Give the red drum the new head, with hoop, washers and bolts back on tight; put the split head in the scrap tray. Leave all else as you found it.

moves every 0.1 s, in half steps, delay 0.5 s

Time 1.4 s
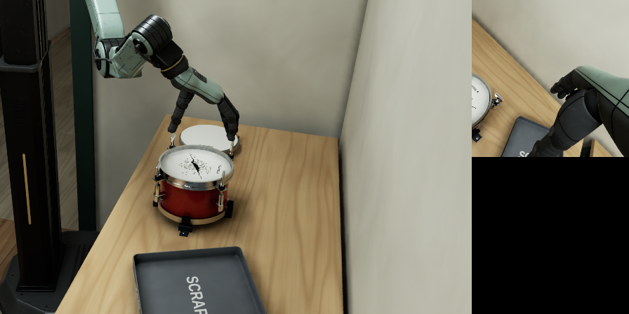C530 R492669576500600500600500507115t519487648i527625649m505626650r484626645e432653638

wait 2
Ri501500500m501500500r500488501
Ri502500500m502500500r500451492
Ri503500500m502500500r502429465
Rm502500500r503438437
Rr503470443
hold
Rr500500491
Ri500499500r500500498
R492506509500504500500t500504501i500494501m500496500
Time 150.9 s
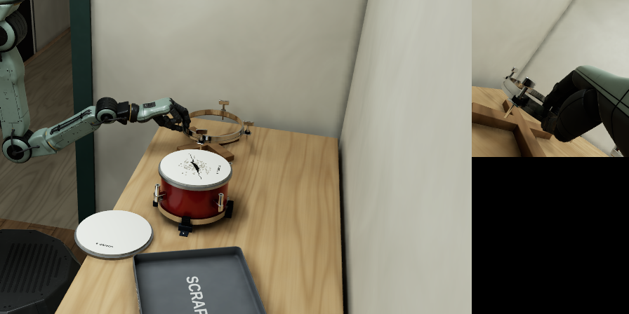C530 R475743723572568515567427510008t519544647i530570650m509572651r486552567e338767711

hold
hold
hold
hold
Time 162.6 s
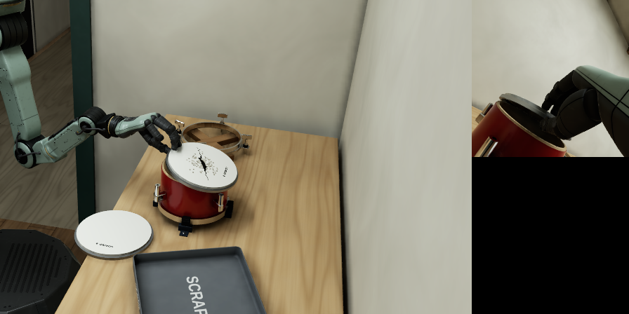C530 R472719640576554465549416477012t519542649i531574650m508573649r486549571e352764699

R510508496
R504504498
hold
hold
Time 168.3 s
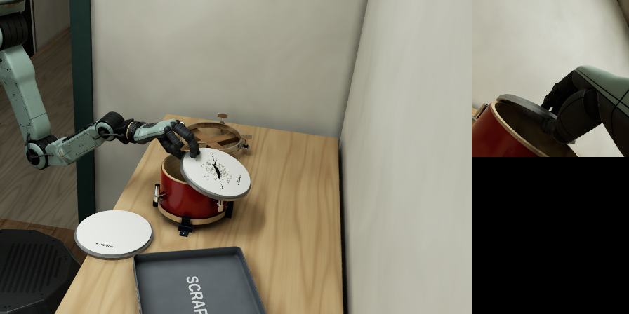C530 R486719633576555465550417477009t520541647i531569650m508570649r486549570e364761693

R506420494
R508414488501502501500t504519493i497488495m499487494
R518432470500504500500
R528468441500508500500t504521492i497487495m499488494
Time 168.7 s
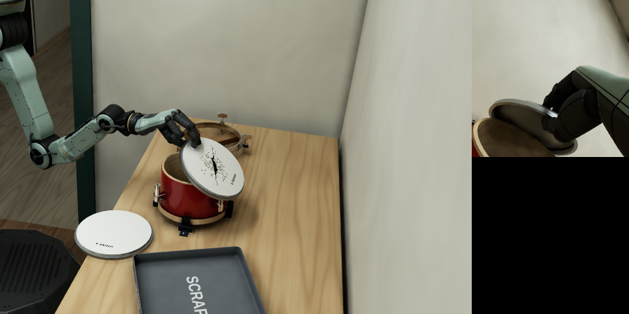C530 R487710633577552464548415478000t520547645i531566649m508566648r486551568e367759691

R534500421500510500500
R535512417500510500500i498485494m500487494
R535514417499510499500
R534516419499510499500
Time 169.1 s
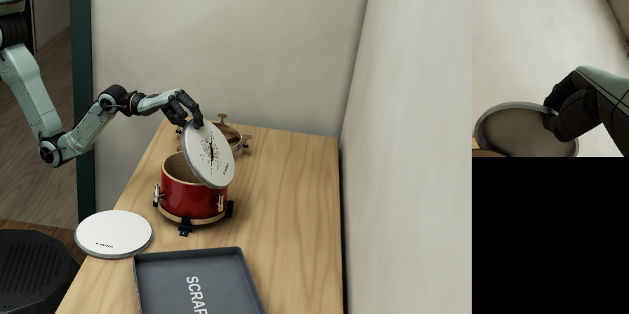C530 R489693631577553464548415478000t519549645i529563648m507564647r486552567e377753685

R532518417499510499500
R528516416499512499500
R524518415499512499500
R519518413499512499500
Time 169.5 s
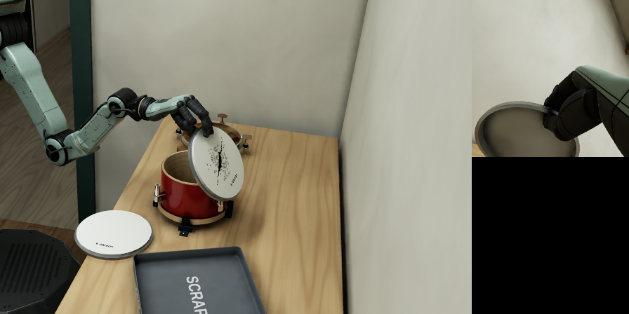C530 R496693614574554459547416474000t519549646i529563649m508564648r486552567e384747677

R515520412499514499500
R509520412499514499500
R506520412500514500500
R505520414500514500500
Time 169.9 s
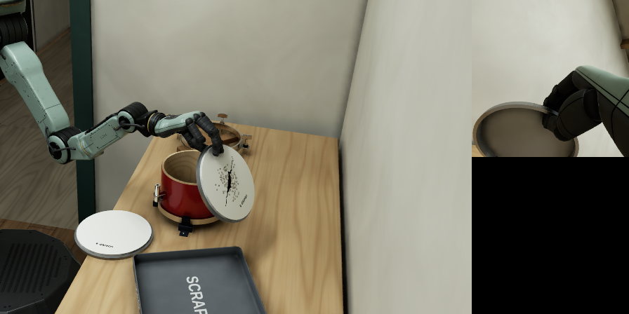C530 R503696595571553453545415471000t519549646i530562649m509563648r486552567e389740670

R502522414499514499500t504522491m498487492
R498524412499514499500
R493522421499514499500
R487518435499512499500
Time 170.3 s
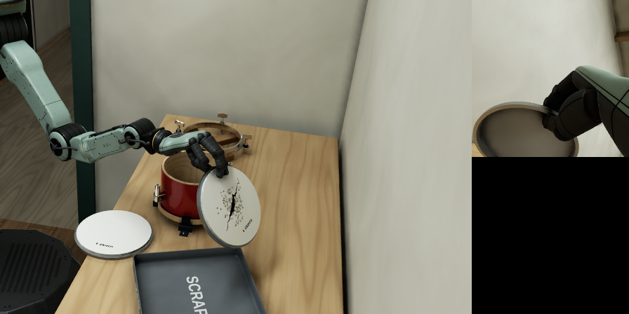C530 R506701575566553447542415467000t519549646i530562649m509563648r486552567e392733663

R487516447500510500500
R488514452500510500500
R488512461500510500500
R491510469500508500500
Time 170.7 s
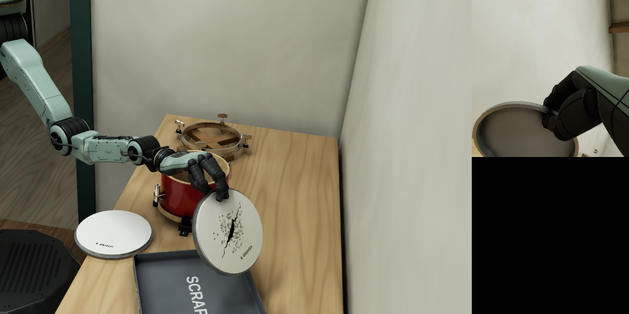C530 R506705555560553440538415462000t520548646i530562649m511563648r486552567e395724655

R489510473499506501500
R488508475497506500500
R490508476499506499500t504522491m496486492
R491506478500506500500
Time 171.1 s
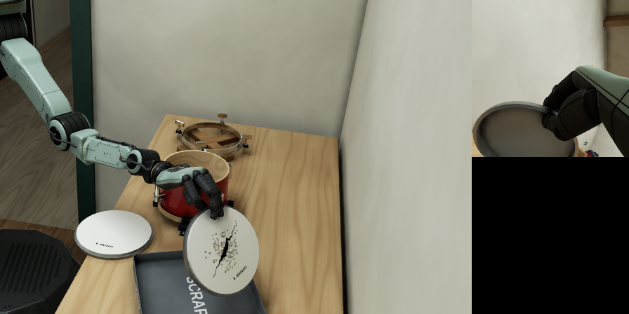C530 R503709543555553436534415459000t520548646i530562649m511563648r486552567e396717649

R491506480500504500500
R493506485500504500500
R495502487
R498500493
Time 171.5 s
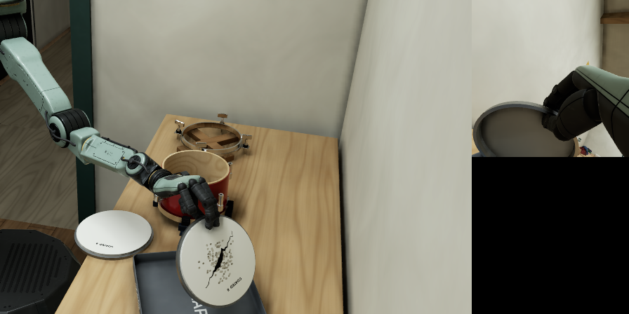C530 R501711537552553433533415458000t520548646i530562649m511563648r486552567e397713647

hold
hold
hold
hold
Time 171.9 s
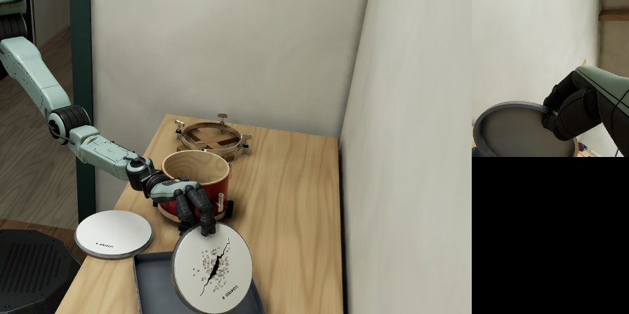C530 R499713533550553432531415457000t520548646i530563649m511563648r486552567e397709645

R500506500m495485491
R503512500
R506514500
R507514498
R506514497500502500500
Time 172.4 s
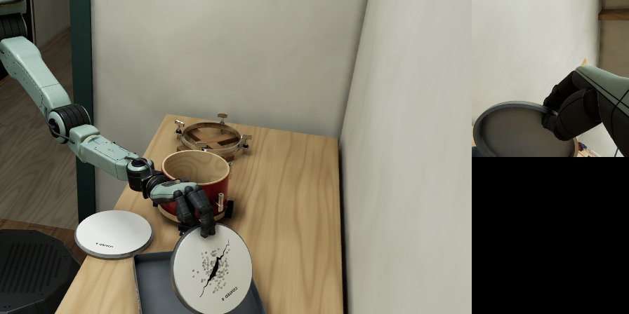C530 R499713532550553432531415457000t520548646i530563649m511563648r486552567e398708644

R504514498
R506514500
R504520501
R501526501
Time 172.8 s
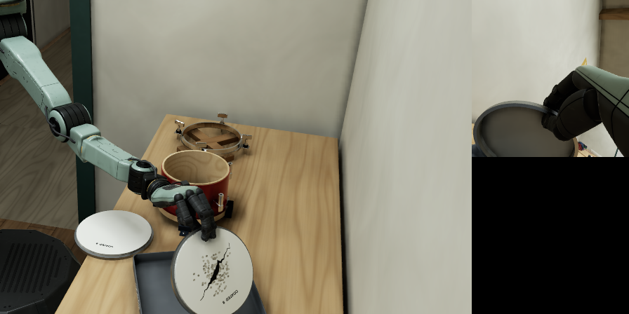C530 R499716532550553432531415457000t520548646i530563649m511563648r486552567e398706644

R496528504
R492524512
R488526516500498500500
R485526522
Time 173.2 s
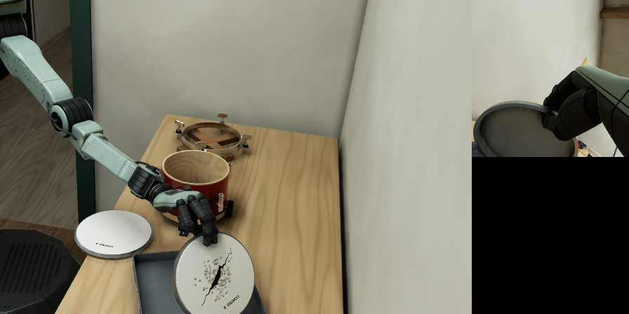C530 R501719532549553431531415457000t520548646i530563649m511563648r486552567e400702643

R482530524
R482534527
R481536529
R478550532
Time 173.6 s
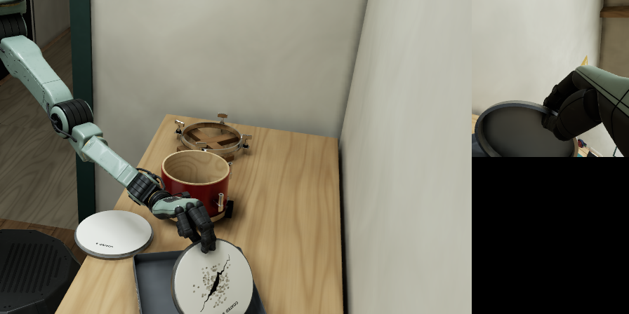C530 R500725533549553431531415457000t520548646i530563649m511563648r486552567e400703643

R477566533t503524490i497487494
R485556522
R496530504t503529488
Ri497488495m496486493
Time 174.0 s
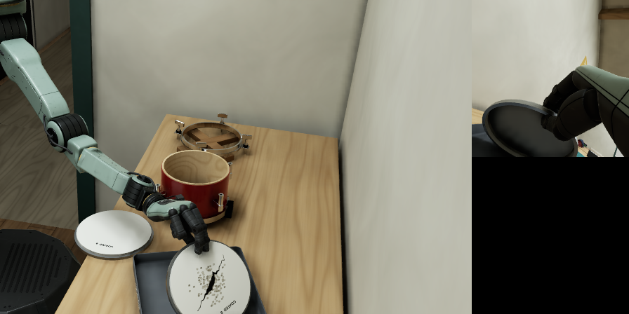C530 R496730539550552431531415458000t521547647i530563649m511562647r486552567e395718649

R504516493
Rt503526490i498490496m496487493
R504518496507500504500t501511497i499495499m498495498
R503522497509500505500t500499500i501500500m501500500
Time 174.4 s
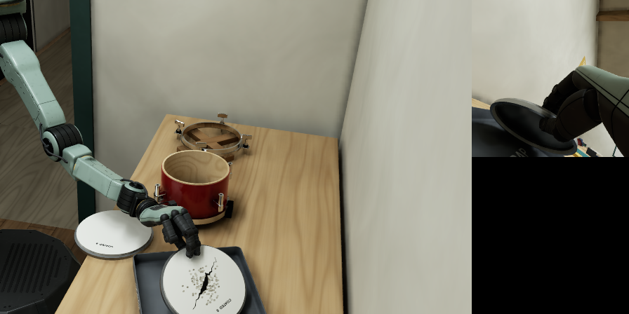C530 R491739545551551430530414459001t521542648i530563649m511562647r486552567e389730655

R501522499510500507500m501500500
R501518499510502507500t500501499i500500499m501500500
R501514499509500505500t500502499i499501499m500501500
R501516501509500505500t500501499i499502499m500502499
R500518500509500508500t500498499i500508500m501508500r500499502
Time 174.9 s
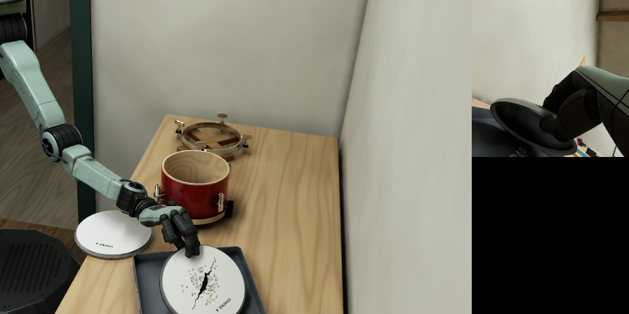C530 R491739545551551431530414459002t521542648i530564649m510563647r486552567e388731656

R503520500510500510500t499493499i501515500m500515501r500499506
R501518499512500508500t498489500i500519500m497520502r500499506
R501518501512500508500t498484500i500516501m498515502r500499506
R500522500513500510500t498483500i500511501m497511502r500499506
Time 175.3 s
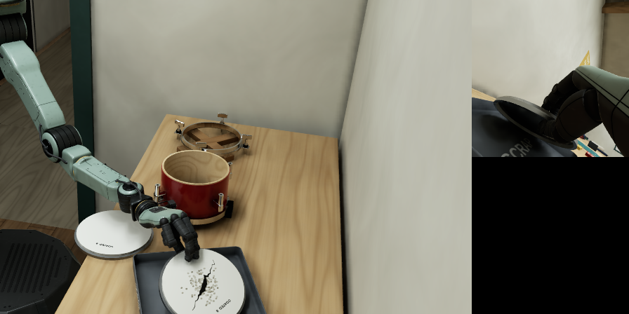C530 R490743546549557434533418454009t521537649i531565649m511565647r486552567e388731656

R500526500517500511500t499484499i500507501m499507501r500499505
R500526500522500515500t499488499r500499504
R500522503523500516500t500494500
R499514504519500515500t500499500
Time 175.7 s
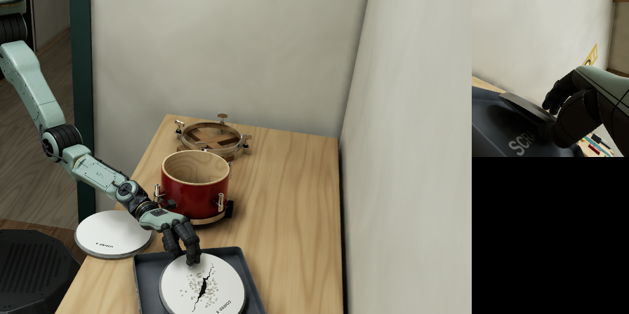C530 R490747546545564438538423448029t521530648i531579649m511579648r486550572e389731656

R496516507517500514500t500500501
R496514507517500514500t500498501
R497512503522500515500
R499510501522500515500t501495501
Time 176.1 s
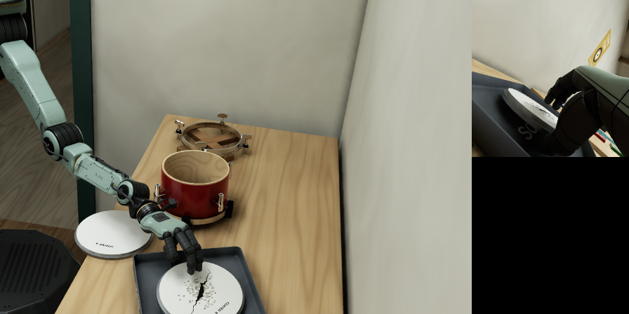C530 R490753547539575447544434439061t519511647i531591650m509591650r486549578e390728654

R499508501520500514500t501494501
R497508503517500514500
R494508503516500512500
R494508506514500511500t500495501
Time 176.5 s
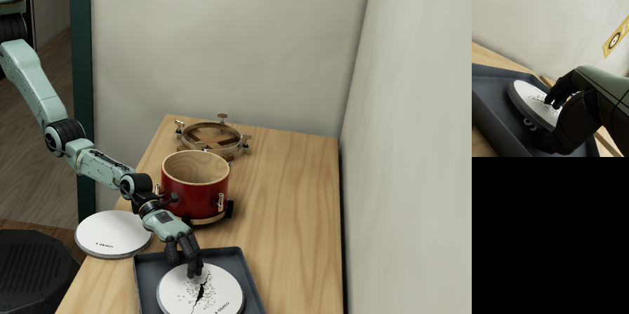C530 R489755548531585458550448431055t519518648i531592650m509592650r486549579e392724652

R494504506513500510500
R496484504510500507500
R499456501507500507500
R500452500504500504500t500503500
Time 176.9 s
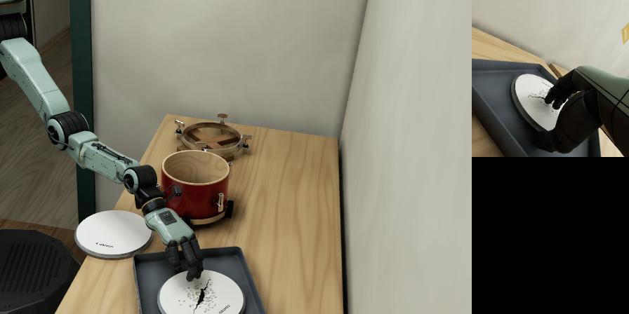C530 R489757549521594472555465424055t520518648i531592650m509592650r486549579e396714647

R500474500t500506499
Rt500507499
hold
R500498500t499500500
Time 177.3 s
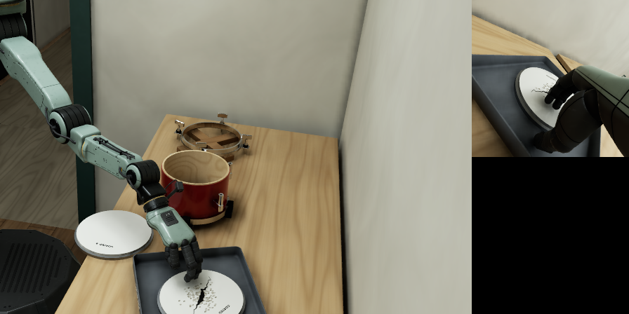C530 R487757551514597481557477422059t520514649i531592650m509592650r486549579e398708644

R497484503t500502500i500496500m500496500
R494466503t500504500i500495500m500495500
R483464506499494499500t500505500i500495500
R466474512497488497500t500504500i500497500m500497500
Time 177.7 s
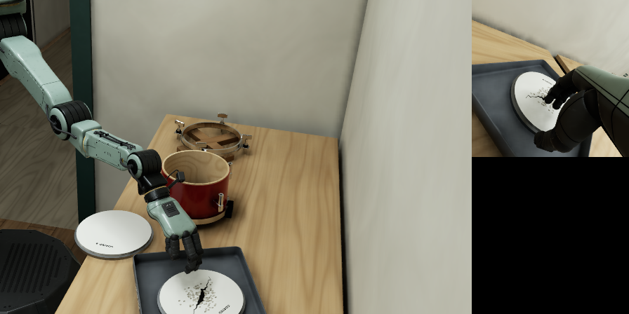C530 R487750551512598483558479421054t520519649i531592650m509592650r486549579e399705643

R457482517497486497500t500499500i500499500m499500500
R449484518497484497500t500507499i500496499m499496499r500500499
R438488524496480496500t500501500i500499500m500499500r500500501
R430492527496476496500t500504500i500498500m500498500r500499500
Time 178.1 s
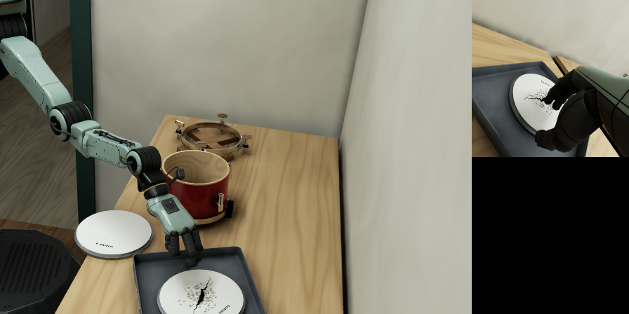C530 R486747551513598483558479421048t520521649i531589650m509589650r486549579e399706644

R419492530494474494500t500499501i500502501m500502501r500500501
R410492533496472493500i500501500m500501500
R405492536497468492500i500501500m500501500
R403490535497468492500
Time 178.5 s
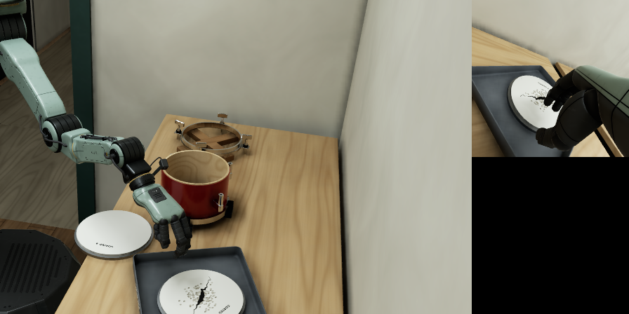C530 R478742554517597482565475428042t520524648i531586650m508586650r486549579e391718645

R405492533497468492500
R405492533498468493500
R403490535498468493500
R403490535500468492500
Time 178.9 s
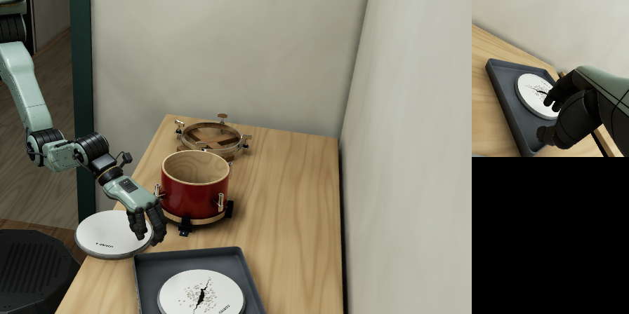C530 R461740561524595481576469443040t520527649i531585650m508586650r486548580e377733649

R403490532500468492500
R403492532500468492500
R405490533501468490500
R405490533501468490500
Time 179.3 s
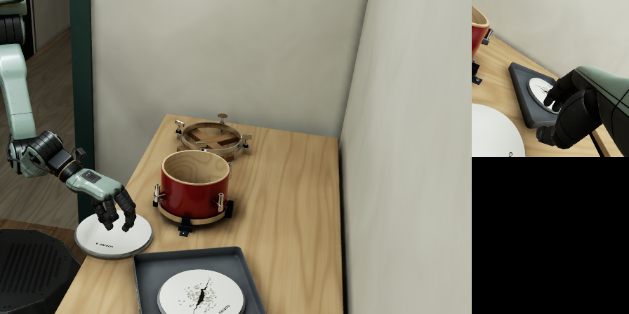C530 R441737569535592484585462463040t520526649i531586650m508586650r486549580e362742650

R412492529503470491500
R420494526503472491500
R438494521503478494500
R455496515503484497500
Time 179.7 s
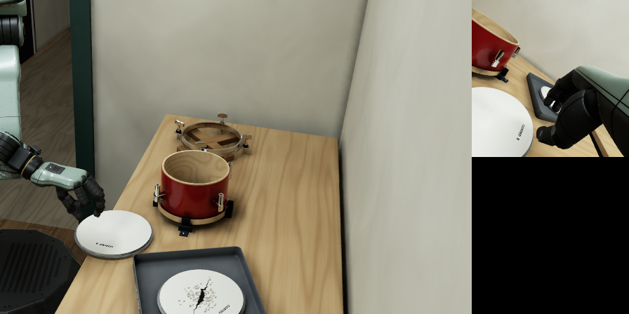C530 R420735577544589491588455485040t520526649i531586650m508586650r486549580e349745650

R473498508501490499500
R489498503
hold
hold
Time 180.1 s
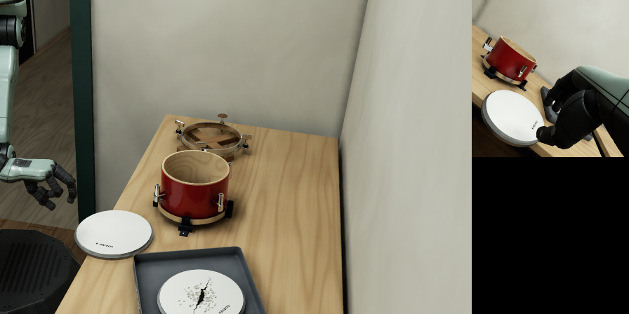C530 R401733584551586501586449504040t520526649i531586650m508586650r486549580e339745649

R503514500503500494500
R504528501503500486500
R506542503502500480500
R507550501504500476500
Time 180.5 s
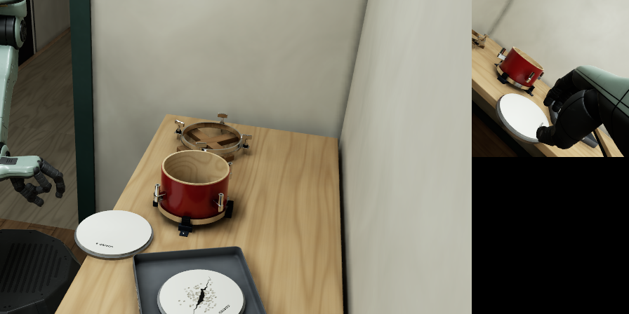C530 R395732587553585506584447511040t520526649i531586650m508586650r486549580e336745648

R509562503505500472500
R513570504505500469500
R520578505503500467500
R528582505502500469500
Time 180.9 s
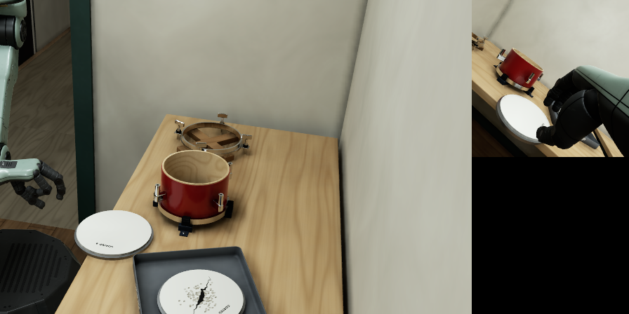C530 R396735587557582507581443510040t520526649i531586650m508586650r486549580e336746650

R536570506502502477500
R541550506501502487500
R544526506500500494500
R543508505
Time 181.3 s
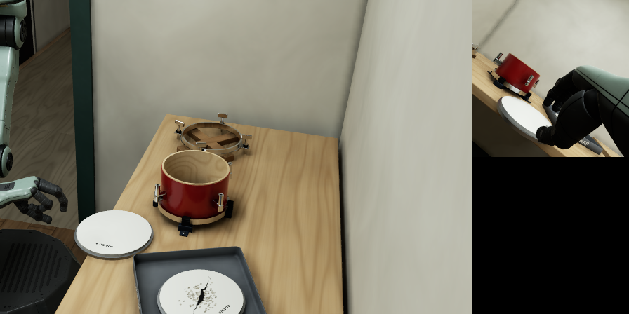C530 R398747587573568510568427508040t520526649i531586650m508586650r486549580e335752657

R538500503
R531500505
R523500505
R516498504
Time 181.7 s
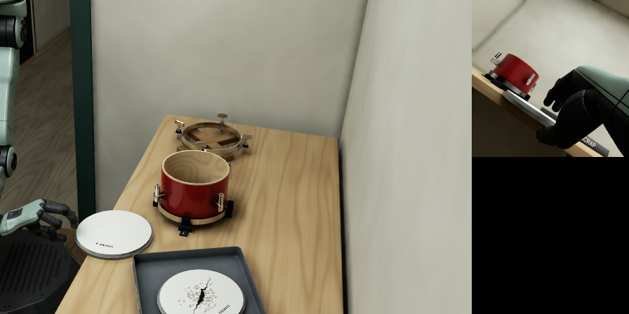C530 R407761589584553510553416506040t520526649i531586650m508586650r486549580e337754661

hold
R501500499
hold
hold
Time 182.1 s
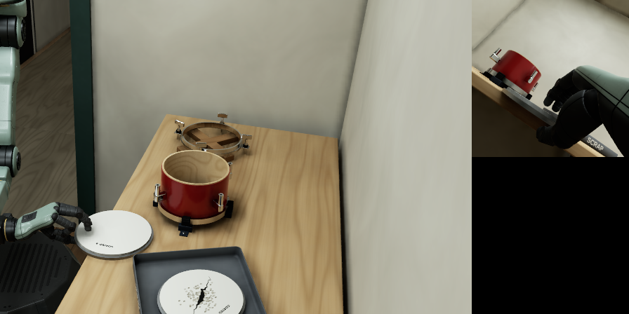C530 R415763590584553511553415507040t520526649i531586650m508586650r486549580e340754661

Rt500503499i500499500m500499500
R497500500t500506499i500495500m500495500
R497502500t500506500
R497502500i500495500m500495500
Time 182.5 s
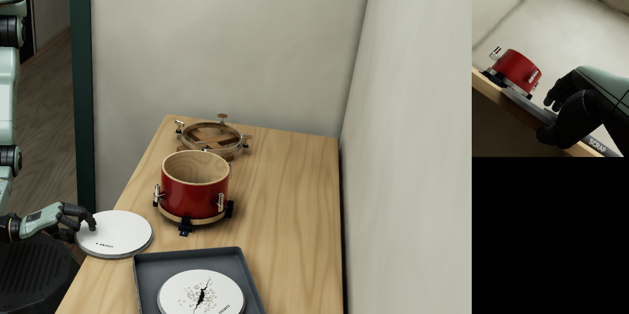C530 R417763590584553511553415507040t520526649i531586650m508586650r486549580e341754661

R497500500t500503500i500495500m500495500
R497500500t500504500i500495500m500495500
R497500500t500504500i500495500m500495500
Rt500504500i500495500m500495500
Rt500499500i500498500m500495500
Rt500507498i499497499m500497499r500500499
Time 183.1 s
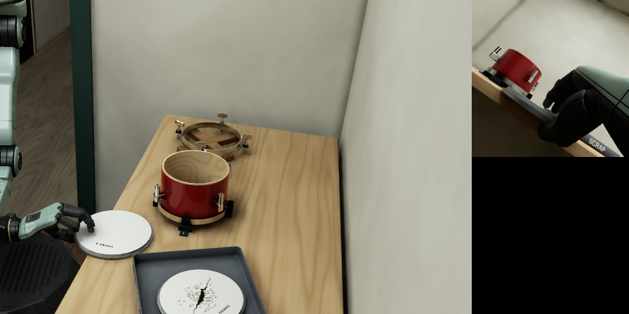C530 R417763590584553511553415507030t520532649i531581650m508581650r486549580e341754661

Rt502520494i498492497m500492496r500500497
Rt503533488i498486495m499487493r500500496
Rt503532488i498485495m499484493
Ri498484494m499482492r500500497
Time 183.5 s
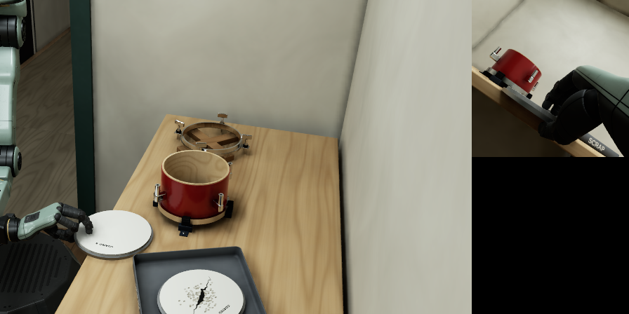C530 R416763590584553511553415507022t520534649i531575650m508576650r486549580e341754661

R500504500t503526490r500500497
Rr500500497
Rr500501497
Rr500501497
hold
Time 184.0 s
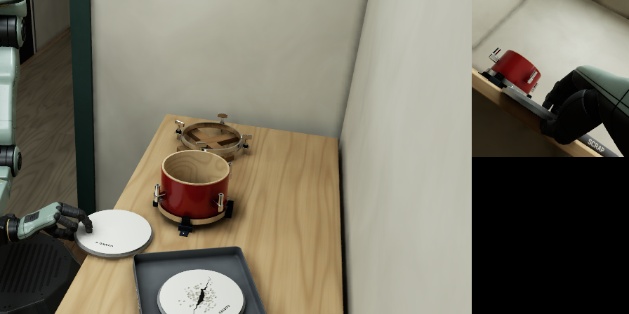C530 R416762590585552511551414507016t520541647i531575650m508577650r486549576e341754661

Rt502525491m499481491r500501497
R500496500
R501486501
R501476501r500501498
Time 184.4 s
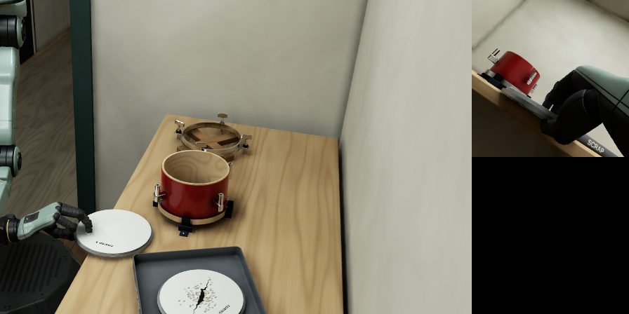C530 R416762590586551511550414506015t520541647i531575650m508577650r486549573e341754661

R504466501
R507456501
R510446501
R516436501t502519493i498484494
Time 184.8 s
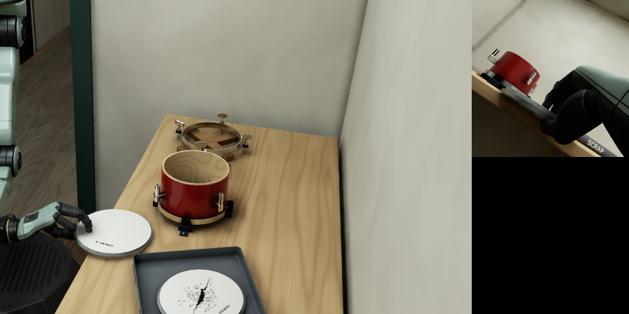C530 R416762590586551511550414506015t520541647i531574650m509576650r486550569e341754661

R526428502
R535420503i498484495m498486494
R540416505
R538414506t501513495i497487495m499488494
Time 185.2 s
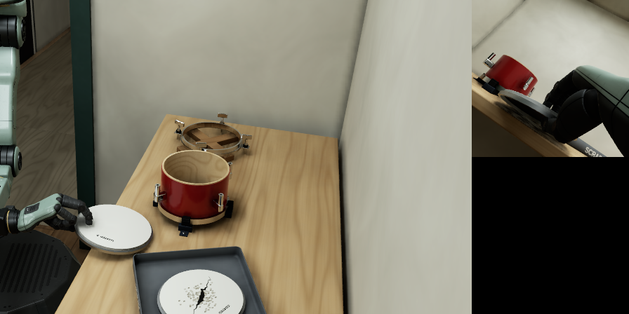C530 R417754590585552511551414506008t520546646i531573649m509574649r486551567e341754662

R533410506t502515495i497487495m500488495
R518406504
R506404500t502516494i498486494
R500404500t502517493i498485494m499487493
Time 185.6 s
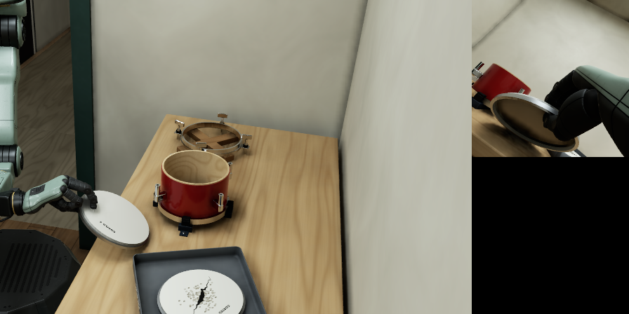C530 R422739590584552511552415507000t521552644i530568648m508568647r486551567e343752660

R500404500
R504404504
R513408510501502499500
R530418521501504499500
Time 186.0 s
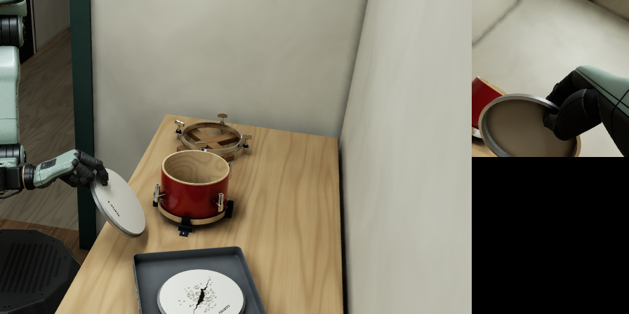C530 R429719591584554511553416507000t520552645i529566648m508566647r486551567e347749655

R547434534499506499500
R565456545499510499500
R575476552500510497500
R578492555500510497500
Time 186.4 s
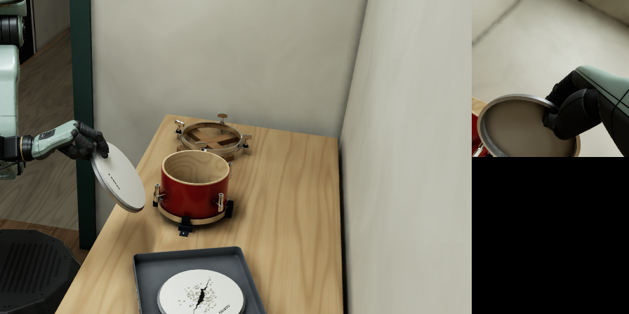C530 R429698591584554511553416507000t521552645i530566649m509565648r486551567e349742647

R578498555500512500500t500517494m497486493
R578500555500512500500
R579498556500510497500
R580500555500510497500
